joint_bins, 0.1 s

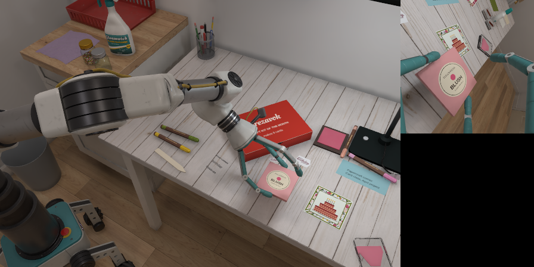R joints -52 138 27 75 -113 65 -11, 701 -607 121, 29 -74 -60, -70 -60 40, 106, tips 0 -63 199, 47 27 200, -53 33 199. Torso joints 252. Base. Camera 252 -911 882, 36 57 -74, 81 -59 -6

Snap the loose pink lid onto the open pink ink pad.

128 128 128 128 128 128 128 134 128 127 128 130 129 127 127 129 128 128 128 128 128
